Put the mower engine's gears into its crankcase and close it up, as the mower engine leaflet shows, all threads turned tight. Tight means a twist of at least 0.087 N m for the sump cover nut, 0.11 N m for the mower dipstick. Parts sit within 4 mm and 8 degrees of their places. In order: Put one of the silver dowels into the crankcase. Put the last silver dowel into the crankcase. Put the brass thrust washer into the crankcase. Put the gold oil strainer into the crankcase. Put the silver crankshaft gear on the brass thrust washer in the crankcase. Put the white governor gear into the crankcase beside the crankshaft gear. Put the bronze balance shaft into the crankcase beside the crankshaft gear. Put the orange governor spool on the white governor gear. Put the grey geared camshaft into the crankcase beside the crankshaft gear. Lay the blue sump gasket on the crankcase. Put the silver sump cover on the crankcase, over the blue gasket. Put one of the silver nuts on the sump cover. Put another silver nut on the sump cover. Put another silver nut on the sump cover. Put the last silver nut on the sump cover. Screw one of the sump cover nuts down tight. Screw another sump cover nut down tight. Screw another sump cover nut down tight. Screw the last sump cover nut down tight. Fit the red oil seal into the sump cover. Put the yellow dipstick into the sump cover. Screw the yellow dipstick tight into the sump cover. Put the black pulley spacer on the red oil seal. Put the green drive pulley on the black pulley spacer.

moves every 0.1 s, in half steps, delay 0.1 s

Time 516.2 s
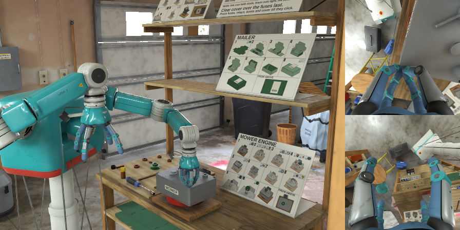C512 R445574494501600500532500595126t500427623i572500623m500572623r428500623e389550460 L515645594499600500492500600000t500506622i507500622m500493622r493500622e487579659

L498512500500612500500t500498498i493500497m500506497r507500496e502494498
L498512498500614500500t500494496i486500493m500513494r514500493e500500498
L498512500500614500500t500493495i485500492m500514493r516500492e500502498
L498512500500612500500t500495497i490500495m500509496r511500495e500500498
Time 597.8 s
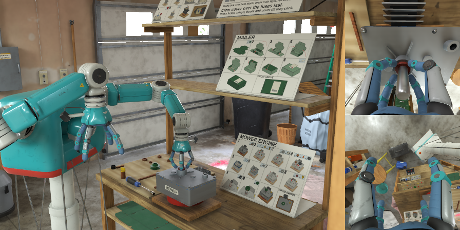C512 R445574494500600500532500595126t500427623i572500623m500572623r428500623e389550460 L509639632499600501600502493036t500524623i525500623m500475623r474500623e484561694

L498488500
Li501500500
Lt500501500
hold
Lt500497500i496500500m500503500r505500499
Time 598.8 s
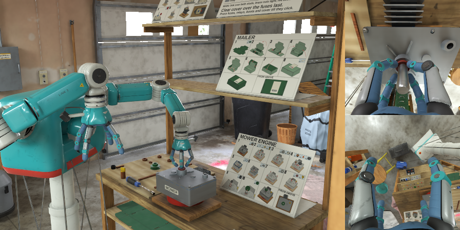C512 R445574494500600500532500595126t500427623i572500623m500572623r428500623e389550460 L509638632499600501600502493029t500521623i521500623m500478623r479500623e484560695

Lt500499499i497500499m500502499r503500499
Lt500495498i492500497m500508497r508500497
L498498500t500499500i498500500m500502500r502500500
Lt500495499i493500498m500507498r507500498
Lt500493497i490500495m500510496r511500495
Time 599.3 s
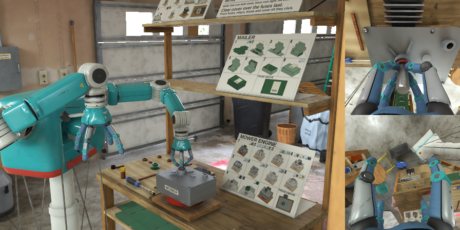C512 R445574494500600500532500595126t500427623i572500623m500572623r428500623e389550460 L509638632499600501600501493018t500516622i515500621m500485621r484500622e484560695

L498502500t500496498i494500497m500505497r506500497
L498508500m500503498
L498512500t500498499i496500498e502502500
L498516500t500497498i494500497m500505498r506500497e502502498
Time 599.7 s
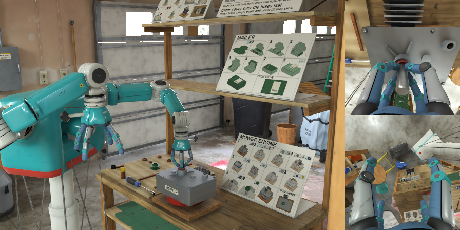C512 R445574494500600500532500595126t500427623i572500623m500572623r428500623e389550460 L509638631499600501600501493016t500515621i515500621m500486621r486500621e484560694

L498516502t500494497i490500495m500508496r509500495
L496516503t500493497i488500495m500510495r511500495
L496516503
Lt500493497r510500496
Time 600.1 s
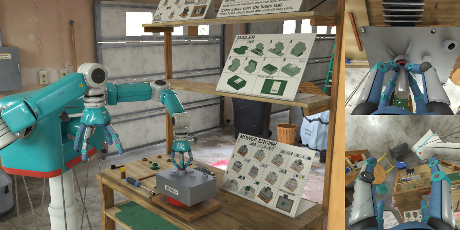C512 R445574494501600500532500595126t500427623i572500623m500572623r428500623e389550460 L509639631500600501600500493015t500515621i514500620m500486620r487500620e484560694

L496508503m500510495r511500495
L496502503i489500495
L498494502
L498488502
L498486500t500495498i491500496m500508497r509500496
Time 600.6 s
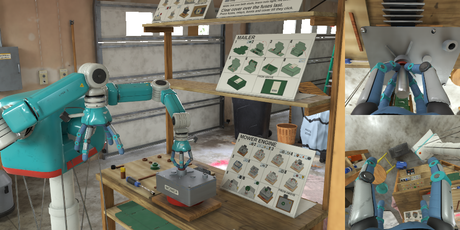C512 R446574494500600500532500595126t500427623i572500623m500572623r428500623e389550460 L509639631499600501600501493015t500515621i514500621m500486620r486500621e484560694

Lt500496498i493500497m500506497r508500496
Lt500495498i491500496m500507497r510500495
hold
Li492500496r509500496
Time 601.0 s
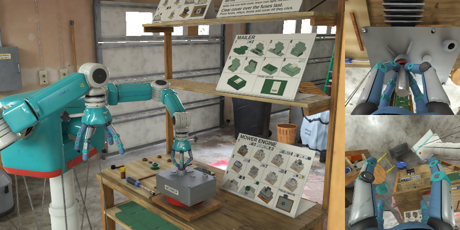C512 R446574494500600500532500595126t500427623i572500623m500572623r428500623e389550460 L509639631498600501600502493015t500515622i515500621m500486621r486500621e484560694

Lt500496498i493500496m500506497r508500496
L498490500t500497498i495500497m500504498r506500497
L498488500t500498499i496500498m500503499r504500498
L498488500t500499499i497500498m500502499
Li496500498m500503498
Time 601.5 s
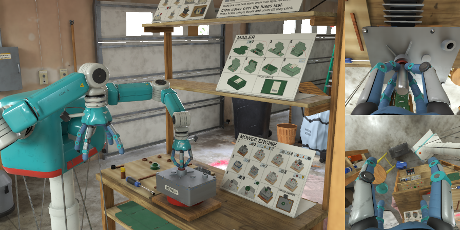C512 R446574494500600500532500595126t500427623i572500623m500572623r428500623e389550460 L509638631499600501600502493016t500515622i515500622m500486621r486500622e484559694

Li497500499r504500498
Li496500498
Lt500498499
Lt500499500i498500499m500501500r502500499
Lt500501500i501500500m500499500r499500500
Lt500502500i502500500m500498500r498500500
Lt500504500i504500500m500496500r497500500
Lt500504500i504500500m500496500r496500500
Lt500504501i504500501m500496501r495500501
Lt500503501i504500501m500496501r495500501
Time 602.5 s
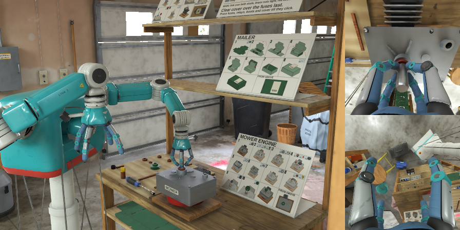C512 R445574494500600500532500595126t500427623i572500623m500572623r428500623e389550460 L509637631499600501600501493023t500519622i518500622m500482621r483500622e484559694

L496494501t500503501m500496501r496500501
L496468501i503500501r497500501
L498438500m500497501
L498430500
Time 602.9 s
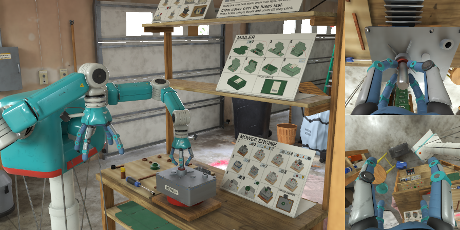C512 R446574494500600500532500595126t500427623i572500623m500572623r428500623e389550460 L508634631499600501600501493031t500522623i522500623m500478622r478500623e484558695

L498436500t500501500r499500500
L498460500
hold
L500496500
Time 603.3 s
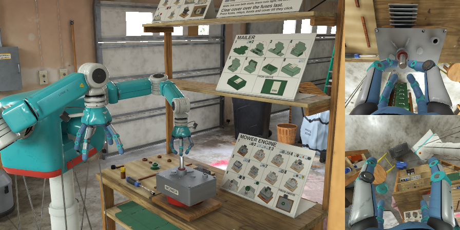C512 R445574494500600500532500595126t500427623i572500623m500572623r428500623e389550460 L508622631499600501600501493033t500523623i523500623m500477623r477500623e483552696

hold
hold
hold
hold
L498502500
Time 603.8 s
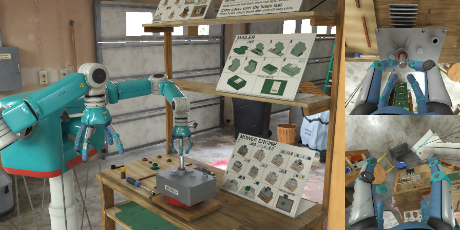C512 R445574494500600500532500595126t500427623i572500623m500572623r428500623e389550460 L509622631498600501600502493034t500524623i523500623m500476623r477500623e483552696

hold
L498500502
hold
hold
hold
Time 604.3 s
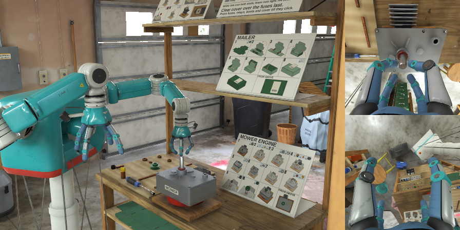C512 R445574494500600500532500595126t500427623i572500623m500572623r428500623e389550460 L509623631499600501600502493034t500524623i523500623m500476623r477500623e483552696

R498488500e504500501 L498488500e501512504
R498472500e508494500 L498472500e500524508
R498460500e508478500 L498460500e500524508
R498458502e502464500 L498458500e499516504
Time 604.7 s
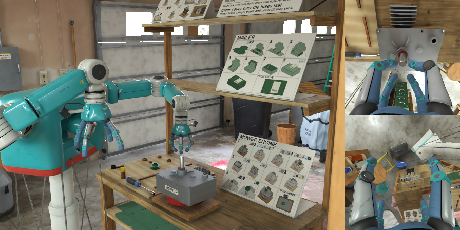C512 R446570494501600500532500595126t500427623i572500623m500572623r428500623e390549460 L509619631498600501600502493034t500524623i523500623m500476623r477500623e483555697

R498466502e500466500 L498468500e498514502
R496482501e498482498 L498482500e498522500
Le498524498
hold
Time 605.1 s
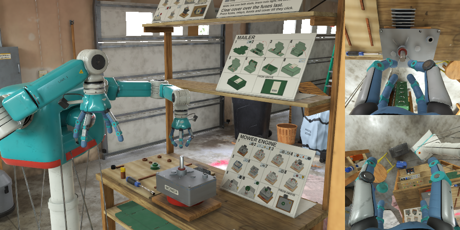C512 R445564494500600500532500595126t500427623i572500623m500572623r428500623e390543460 L508613631498600501600502493034t500524623i523500623m500476623r477500623e482559698

hold
R498496500
L496498503t500502500i503500500m500498500r498500500
L488508521500498498500
L475522546500496498500r498500500
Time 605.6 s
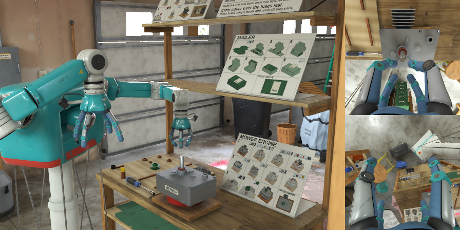C512 R445564494500600500532500595126t500427623i572500623m500572623r428500623e390543460 L508614631498600501600502493034t500524623i523500623m500476623r476500623e482560698

L460534572500490500500i501500500
L449544590500486500500
L444550597500480500500
L445552599500478500500
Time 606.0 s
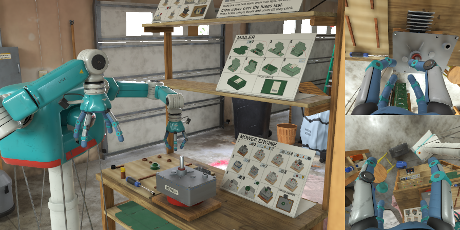C512 R445564494500600500532500595126t500427623i572500623m500572623r428500623e390543460 L501621645499600501600501500037t500526623i526500623m500475623r475500623e474561712

L445552599500476500500
L445550599500472500500
L445550599500470500500
L442552598500470500500
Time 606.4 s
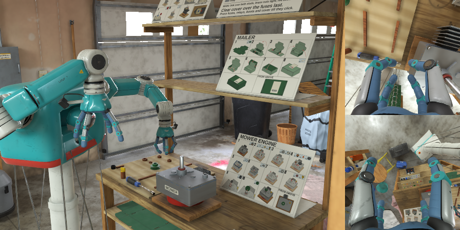C512 R445564494500600500532500595126t500427623i572500623m500572623r428500623e390543460 L488633667499600501598500519037t500526623i526500623m500475623r475500623e458557728

L429546584500472500500
L412540569500472500500
L398536558500472500500
L392534551500472500500
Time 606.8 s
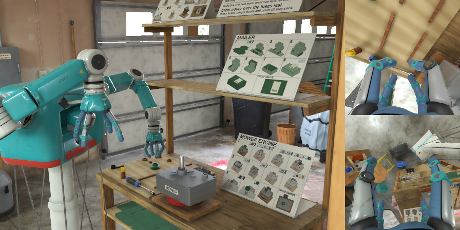C512 R445564494500600500532500595126t500427623i572500623m500572623r428500623e390543460 L472644685499600501592500540037t500526623i526500623m500475623r475500623e444548737

L391532547500474500500
L389534547500476500500
L395536546500478500500
L403536544500482500500
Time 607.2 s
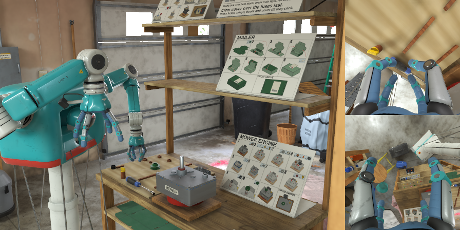C512 R445564494500600500532500595126t500427623i572500623m500572623r428500623e390543460 L448652696500600501582500557037t500526623i526500623m500475623r475500623e436542740

L423534534500488500500
L450532523500494500500
L474520512
hold
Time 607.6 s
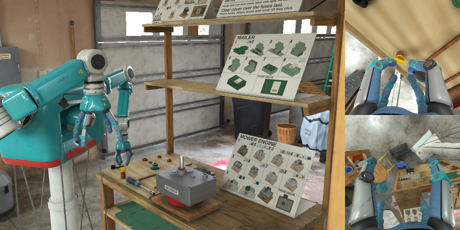C512 R445564494500600500532500595126t500427623i572500623m500572623r428500623e390543460 L431659703500600501576500565037t500526623i526500623m500475623r475500623e432545742

hold
hold
hold
L500500502
L502500502
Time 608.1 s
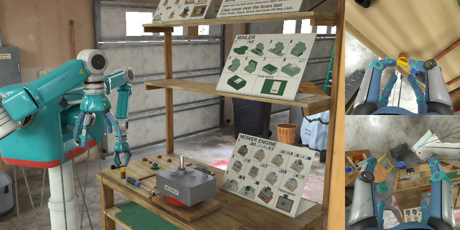C512 R445564494500600500532500595126t500427623i572500623m500572623r428500623e390543460 L430660703500600501576500565037t500526623i526500623m500475623r475500623e432546742

hold
hold
hold
L498512500500494500500
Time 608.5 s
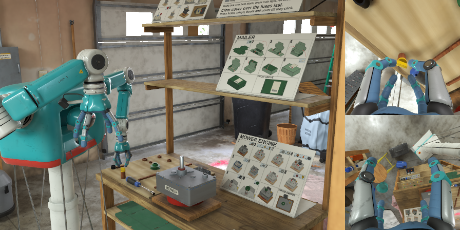C512 R445564494500600500532500595126t500427623i572500623m500572623r428500623e390543460 L430661703500600501576500565037t500526623i526500623m500475623r475500623e432546742

L496524501500492500500
L496528501500494500500
L498524500500496500500
L498514500
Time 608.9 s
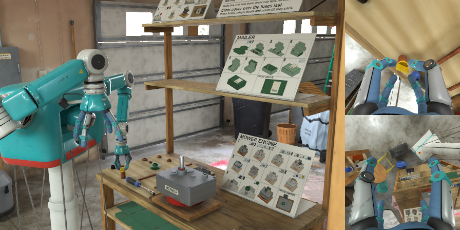C512 R445564494500600500532500595126t500427623i572500623m500572623r428500623e390543460 L430666703500600501573500568037t500526623i526500623m500475623r475500623e432551743

L498502500
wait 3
Lt500497500i496500500m500504500r504500500
Lt500496500i495500500m500505500r505500500
Li495500500r505500500
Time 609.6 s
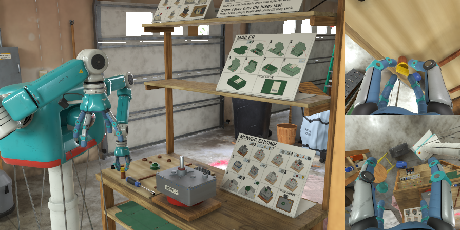C512 R445564494500600500532500595126t500427623i572500623m500572623r428500623e390543460 L430667704499600501573500569035t500524623i524500623m500476623r476500623e431553743

Lt500496500i495500500m500505500r505500500
Lt500496500i495500500m500505500r505500500
Lt500496500i495500500m500505500r505500500
Lt500496500i500500499m500505500r500500499
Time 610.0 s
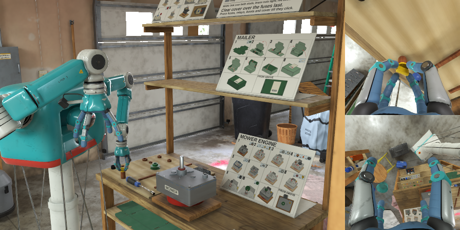C512 R445564494500600500532500595126t500427623i572500623m500572623r428500623e390543460 L430667704499600501573500569025t500520623i520500624m500481623r480500624e431553743

Lt500496500i500500499m500505500r500500499
Lt500496500m500505500
Lt500496501m500505500
Lt500496500m500505500
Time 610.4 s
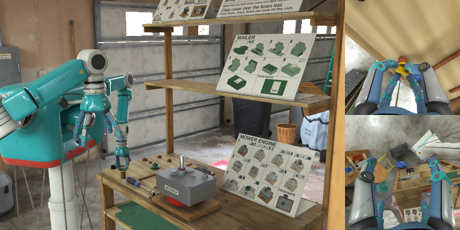C512 R445564494500600500532500595126t500427623i572500623m500572623r428500623e390543460 L430667704499600501573500569015t500515623i521500623m500487623r479500623e431553743

Lt500495500m500505500
Lt500495500m500506500
Lt500495500m500506500
Lt500498498i495500498m500506497r505500498
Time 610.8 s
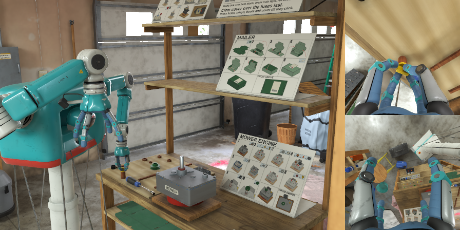C512 R445564494500600500532500595126t500427623i572500623m500572623r428500623e390543460 L430667703499600501573500569006t500510624i521500623m500491624r479500623e431553743

Lt500492494i485500493m500514490r515500493
Lt500486490i477500488m500522483r523500488
Lt500484490i477500487m500523483r523500487
L500494500i478500488m500521485
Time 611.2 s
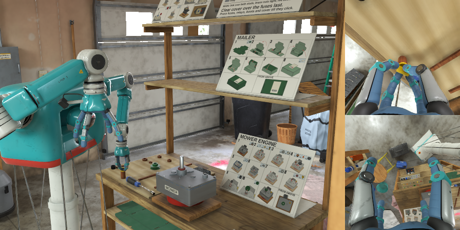C512 R445564494500600500532500595126t500427623i572500623m500572623r428500623e390543460 L430667703499600501573500569003t500510622i518500622m500493622r482500622e431553743

L500468500t500484490r522500488
L503438504500498500500
L522426516500488500500
L544430528500476500500
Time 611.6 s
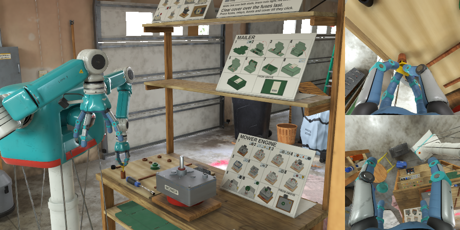C512 R445564494500600500532500595126t500427623i572500623m500572623r428500623e390543460 L431658704499600501571500570003t500510622i518500622m500493622r482500622e432546742

L576450531500460500500
L597474523500444500500
L604478491500432498500
L597472456498426500500
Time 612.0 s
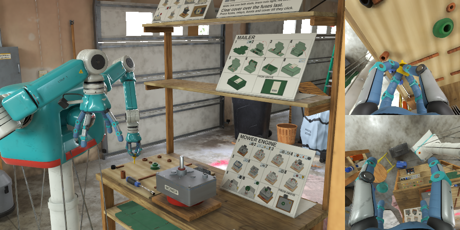C512 R445564494500600500532500595126t500427623i572500623m500572623r428500623e390543460 L448649710500600502543499590003t500510622i518500622m500494622r482500622e433531738

L583468436498424500500
L574468432500424500500
L566470433500426500500
L562472436500424500500i478501488m500520486r522501488e537548492
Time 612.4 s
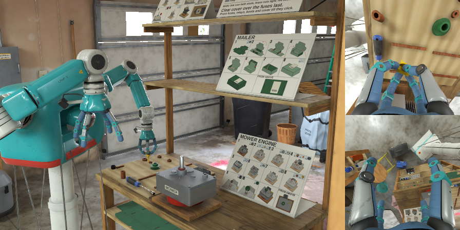C512 R445564494500600500532500595126t500427623i572500623m500572623r428500623e390543460 L467643696499600501487499599003t500510622i518500622m500494622r482500622e437538739

L560472437500424500500i478501488r522501488e542548487
L560470433500424498500i478502488r522502488e542556485
L554472436500424498500i478502488r522502488e545554479
L553474438500424500500i479502488r522502488
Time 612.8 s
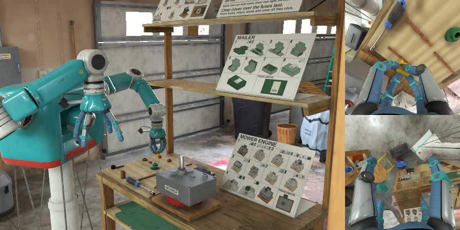C512 R445564494500600500532500595126t500427623i572500623m500572623r428500623e390543460 L481637682500600501435499576003t500510622i518500622m500493622r482500622e445549737

L554474436500424500500i479502488r522502488
L554474434500422498500i479502488r522502488
L552472434500424498500i479502488r522502488
L552472434498424498500i479502488r522502488
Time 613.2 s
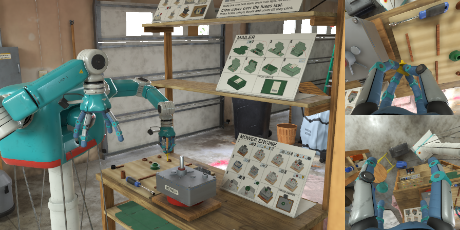C512 R445564494500600500532500595126t500427623i572500623m500572623r428500623e390543460 L493632668500600501404499528003t500510622i518500622m500493622r482500622e457560729

L553472432498422500500i479502488r522502488
R498498500 L553472432500424500500t500483489i479502488r522502488
L557470429500424498500i479502488r522502488
L559470429500424498500i479503488r522503488
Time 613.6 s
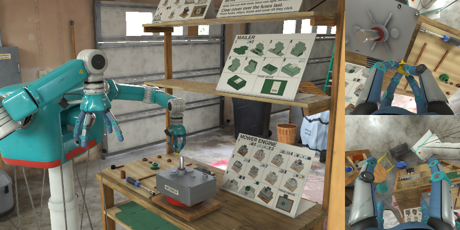C512 R445564494500600500532500595126t500427623i572500623m500572623r428500623e390543460 L506626653499600501404500471003t500510622i518500622m500493622r482500622e469568717

L560468424500422500500i479503488r522503488
L561468420500424500500i479503489m500520487r522503488
L568466415500426498500i479503489r522503488
L570472412500428498500i479503489r522503488e539488392
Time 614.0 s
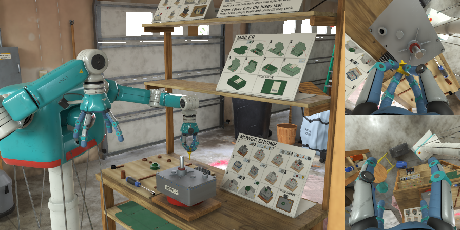C512 R445564494500600499532500595126t500427623i572500623m500572623r428500623e390543460 L520620636499600501436500423003t500510622i518500622m500493622r482500622e480571698

L561500420500436498500i479503488r522503488
L550532435500448498500i479503488r522503488
L530548465500466498500i479503488r522503488
L510546490499482496500i479503488r522503488
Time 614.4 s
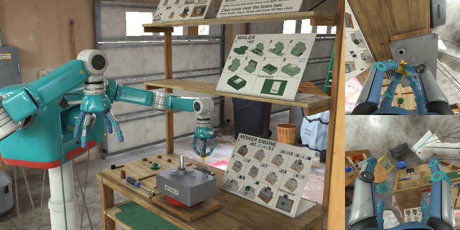C512 R446565494500600500532500595126t500427623i572500623m500572623r428500623e390543460 L533623620499600501475501403003t500510622i518500622m500494622r482500622e486571676

L500528500500492498500i479504488r522504488
L498508502i479504488r522504488
Li479504489m500519487r522504488
Li479504489r522504488
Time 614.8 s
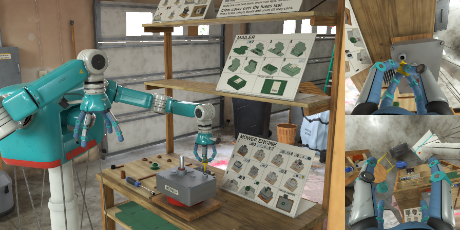C512 R445564494500600500532500595126t500427623i572500623m500572623r428500623e390543460 L534628620499600501481501402003t500510622i518500622m500494622r482500622e486574673

Li479504489r522504488
Li479504489r522504488
L496496501i479504488r522504488
Li479504488r522504488
L496496501i479504489r522504488
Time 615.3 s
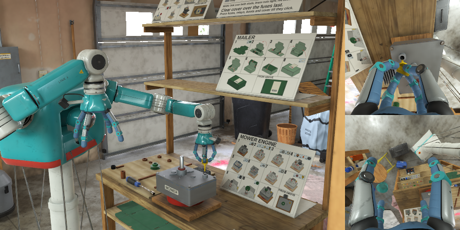C512 R445565494500600500532500595126t500427623i572500623m500572623r428500623e390543460 L534628620500600501481501402003t500510622i518500622m500494622r482500622e486574673

Li479504489r522504488
Li479504489r522504488
Li479504488r522504488
L500504502498500502500i479504488r522504488
L503514504497500505500i479504488r522504488
L503518504496500503500i479504488r522504488
